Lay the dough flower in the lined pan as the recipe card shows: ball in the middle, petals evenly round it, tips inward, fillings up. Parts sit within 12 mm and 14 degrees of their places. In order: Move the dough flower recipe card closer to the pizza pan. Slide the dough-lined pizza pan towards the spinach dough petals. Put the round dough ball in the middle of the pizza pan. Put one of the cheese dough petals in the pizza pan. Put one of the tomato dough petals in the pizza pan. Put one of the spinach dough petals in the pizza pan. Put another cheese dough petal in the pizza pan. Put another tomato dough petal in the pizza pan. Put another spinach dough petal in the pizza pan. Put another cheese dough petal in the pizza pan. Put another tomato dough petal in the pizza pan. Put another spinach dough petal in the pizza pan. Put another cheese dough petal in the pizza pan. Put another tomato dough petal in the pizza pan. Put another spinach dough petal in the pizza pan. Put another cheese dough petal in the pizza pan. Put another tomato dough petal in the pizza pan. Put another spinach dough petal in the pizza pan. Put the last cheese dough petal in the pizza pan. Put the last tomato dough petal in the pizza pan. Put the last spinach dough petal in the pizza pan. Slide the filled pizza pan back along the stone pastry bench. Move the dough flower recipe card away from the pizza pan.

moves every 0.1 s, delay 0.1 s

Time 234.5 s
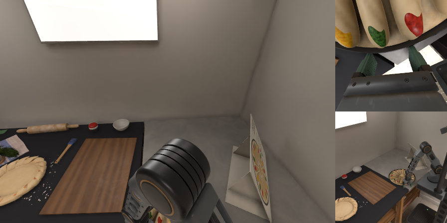C533 R474686310500600501585500447080e503559288

R503500505499499500500
R506500510
R509500514
R512500520
R515500524
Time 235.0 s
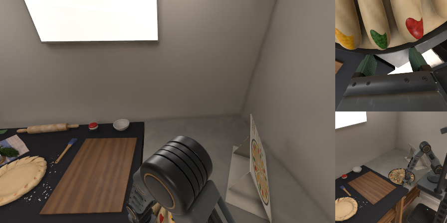C533 R477686314500600500586500448080e504560291

R517500527
R518500529
R518500530
R518500530
R518500530
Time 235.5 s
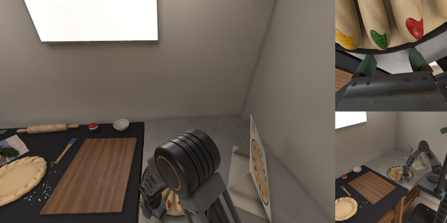C533 R485686329500600499586500448080e509561298

R518500530500501501500
R519500530
R519500529
R518500530
R518500530
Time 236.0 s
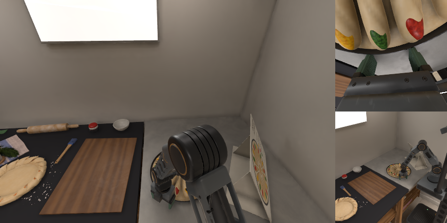C533 R495686344499600499585500448080e515563305

R518501530
R518501530
R518500530
R518500531
R518500530
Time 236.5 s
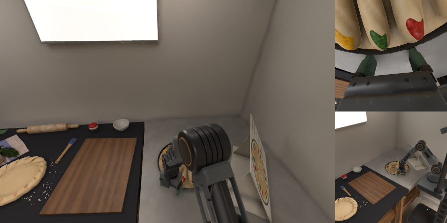C533 R504686360500600499585500448080e521567313

R518500530
R518500530
R518500530
R517500528
R516500525
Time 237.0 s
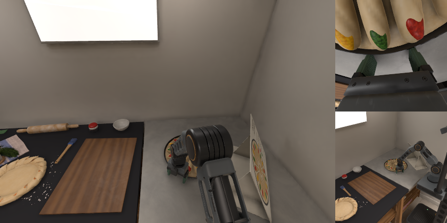C533 R514686375500600499585500448080e526573319

R513500522
R511500518
R507500512
R505500508
R502500504
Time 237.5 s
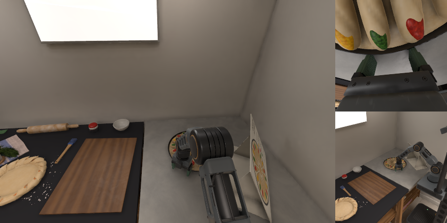C533 R519686384500600499585500448080e529578324

R501500502
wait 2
R498494498
R496486495
R495472492
R498459492500500500474
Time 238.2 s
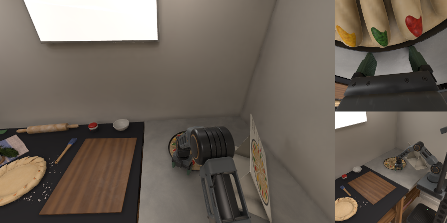C533 R519684384500600500585500448080e529576322

R512451495499499498500
R526449497497499495500
R536450499496498494500
R540451500495498493500
R543452500495498492500
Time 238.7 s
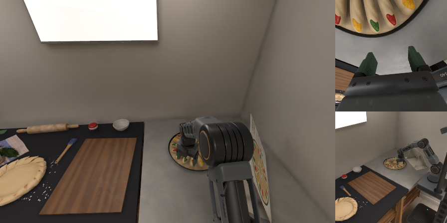C533 R527660381505600497586494449073e533564312

R544454500495498492500
R546455501496498492500
R548456501496498492500
R549458500495498491500
R550460501495498491500
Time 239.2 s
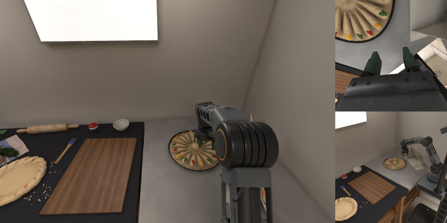C533 R551635382519598490586479453054e540559306

R552462501495498491500
R554465501495498490500
R555468501495498490500
R552473501495498490500
R545480501496498491500
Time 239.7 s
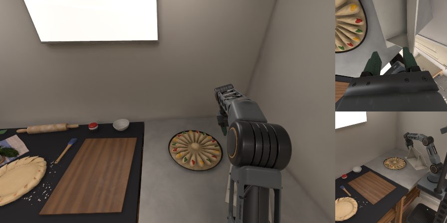C533 R578615382535592483582461459054e547561307

R536485501497498493500
R524491500498498495500
R514495501499499497500
hold
R502500500
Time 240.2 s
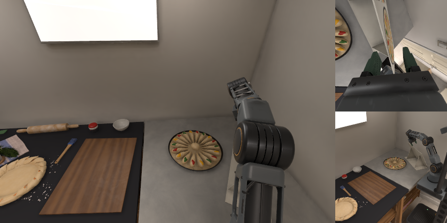C533 R594608382545587480579451463054e551564310

hold
R500500500
hold
hold
hold
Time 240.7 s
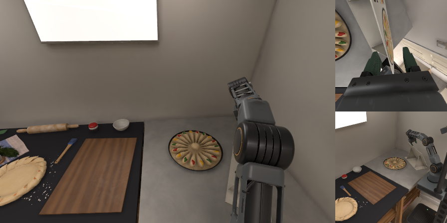C533 R595608382545587480579450463054e552564310

hold
hold
hold
R499500500
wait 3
R503505500
R505512500499501500500
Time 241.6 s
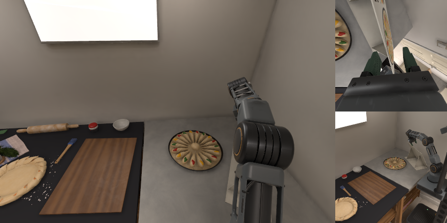C533 R595608382545587480579450463054e552564310

R507523500499502500500
R508530499
R507531498
R505527498
R503520498
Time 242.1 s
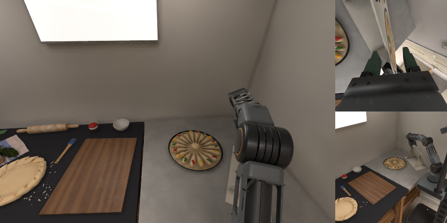C533 R598621382545587478578450462054e553566312

R502513499
R501505499
hold
R500500500
R500500500500500500460
R500500500500500500460
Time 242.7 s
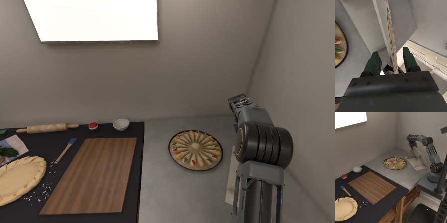C533 R599626381545587478578450462054e554566312

R500500500500500500460
R500500500500500500460
R500500501500500500460
hold
R500500500
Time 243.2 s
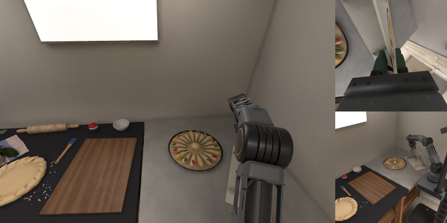C533 R599626382545587478578450462019e554566312

hold
hold
hold
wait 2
R500495500
R499488500500501500500
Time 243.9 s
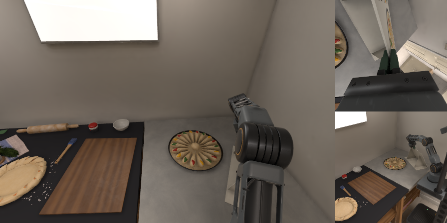C533 R599626382545587478578450462003e554566312

R498475500
R494468498500503499500
R480470494500510499500
R465480489500517499500
R455490486500520499500
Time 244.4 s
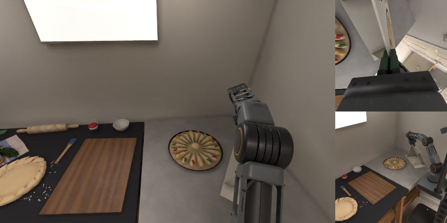C533 R593614380542587473574450454003e552565311

R453496484500521499500
R454499483500522499500
R454499484499522499500
R454499483499522499500
R454500482500522500500
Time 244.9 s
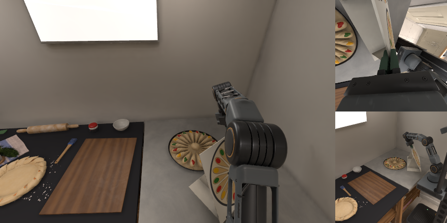C533 R569612371529587459550450429003e545561308

R455499480500522500500
R456499480499522500500
R457501480499521499500
R460505481499520499500
R470514485499515499500
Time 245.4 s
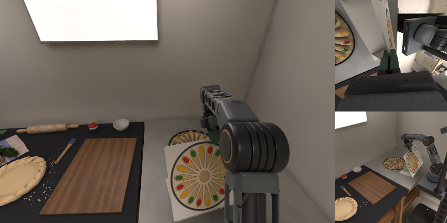C533 R546613361511587452518450415003e540557302

R481524490499510500500
R491526495
R497522498
R499516500
R500512500499501500540
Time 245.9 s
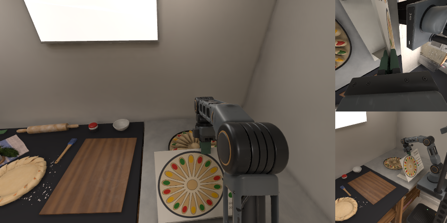C533 R539624358505587451508450414003e538556301

R500506500499501500540
R500501499500500500540
R500500500500500500540
R500499500499500500540
R501500500499500500539
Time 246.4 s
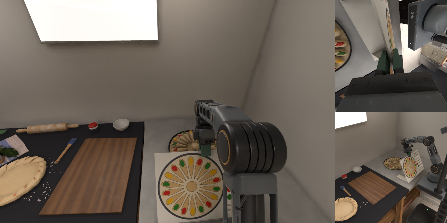C533 R539626358504587450507450414016e538556302

hold
hold
hold
hold
hold
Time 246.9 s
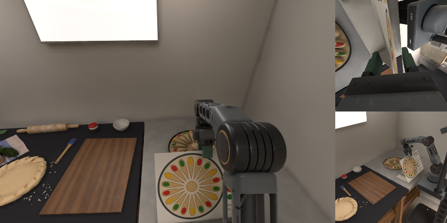C533 R539626358504586450507450414051e538557302

hold
R500494501
R500487502
R499476504
R499467504500500500540
R500459499500500500540
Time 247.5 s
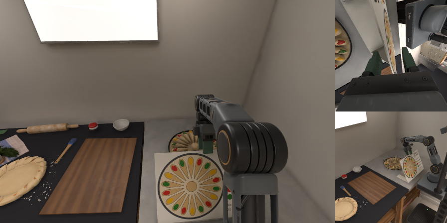C533 R539619359504587450507450414051e538556301

R501455489500500500540
R502462473500500500540
R503473461500500500536
R504482460
R503487467
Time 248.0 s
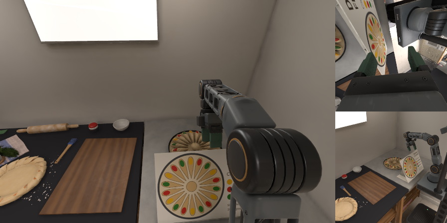C533 R540600347504587451507450413081e539550290

R502492478
R501495486
R501497493
hold
hold
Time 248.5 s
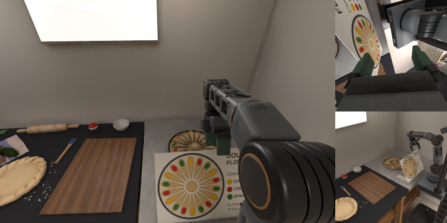C533 R541597338504587450507450414094e539547278

hold
hold
hold
hold
hold
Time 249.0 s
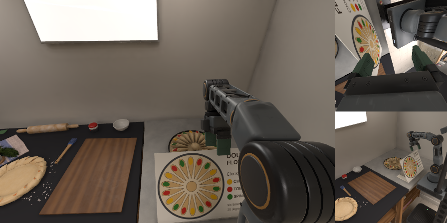C533 R541597338504587450507450414094e539547278

hold
hold
hold
hold
hold
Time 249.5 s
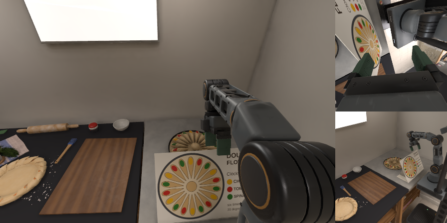C533 R541597338504587450507450414094e539547278

done
